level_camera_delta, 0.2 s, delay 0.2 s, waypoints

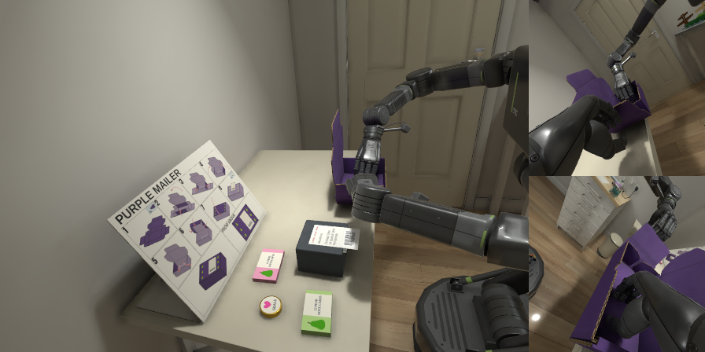R 300 545 944, -13 99 4, -36 -1 -93, 33, tips 14 22 124, 21 69 124, 4 72 125, -12 73 121, -27 74 109. L 219 476 704, 9 87 49, -15 50 -85, 24, tips 15 -27 124, 21 -67 125, 4 -66 125, -12 -68 122, -28 -70 109. Base. Camera 1382, -7 45 89, 99 14 0

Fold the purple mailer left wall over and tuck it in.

R502514503500499497499t501502500i500500501m500500500l500500500 L497475557486516504501t500501500i500500500m500498500r500500500l500500500 B500500500
